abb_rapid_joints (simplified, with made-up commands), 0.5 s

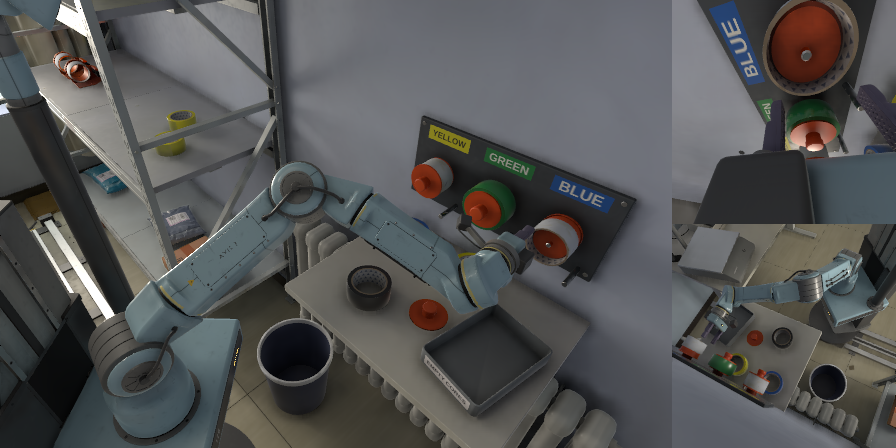R joints -38 56 -61 84 120 89 -47, 777 192 230, 72 69 0, 0 1 -100, 72. Torso joints 434. Base. Camera 419 -417 746, -1 77 -63, 100 2 1
MoveAbsJ [-38.4,56.0,-61.3,84.5,120.3,89.0,-46.6], v10, fine, tool0;
g_MoveTo 72.0;
Set_torso [433.7];
Set_base [0.0,0.0,0.0];

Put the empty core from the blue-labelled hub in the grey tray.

MoveAbsJ [-33.3,62.8,-58.8,80.3,123.3,92.0,-49.8], v150, fine, tool0;
g_MoveTo 16.9;
Set_base [-0.2,0.0,0.0];
